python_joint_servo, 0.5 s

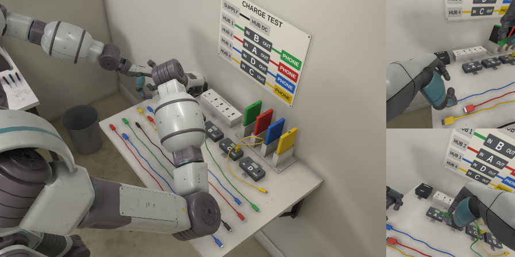R joints 56 16 -56 107 16 -88 64, 665 122 981, 4 19 -98, 100 1 4, 0, tips 27 43 153, 24 74 155, 9 54 84. L joints 64 71 -82 103 67 -19 47, 631 320 865, 0 -50 -87, -100 2 -1, 13, tips 25 -34 134, 26 -82 135, 9 -55 93. Torso joints 543. Base. Camera 73 -696 1882, 41 55 -73, 80 -60 0
right.servo_j([0.975, 0.272, -0.972, 1.871, 0.283, -1.543, 1.114])
right.gripper.move(0.000)
right.move_thumb(0.027, 0.043, 0.153)
right.move_index(0.024, 0.074, 0.155)
right.move_middle(0.009, 0.054, 0.084)
left.servo_j([1.122, 1.246, -1.437, 1.806, 1.178, -0.325, 0.813])
left.gripper.move(0.013)
left.move_thumb(0.025, -0.034, 0.134)
left.move_index(0.026, -0.082, 0.135)
left.move_middle(0.009, -0.055, 0.093)
torso.move(0.543)
base.move(0.000, 0.000, 0.000)

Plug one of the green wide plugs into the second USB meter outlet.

right.servo_j([1.118, 0.300, -1.053, 1.742, 0.316, -1.660, 0.912])
right.gripper.move(0.001)
right.move_thumb(0.029, 0.061, 0.148)
right.move_index(0.027, 0.055, 0.148)
right.move_middle(0.009, 0.054, 0.085)
left.servo_j([0.772, 1.345, -1.136, 2.095, 0.308, -0.409, 1.422])
left.move_thumb(0.025, -0.035, 0.134)
left.move_index(0.025, -0.082, 0.135)
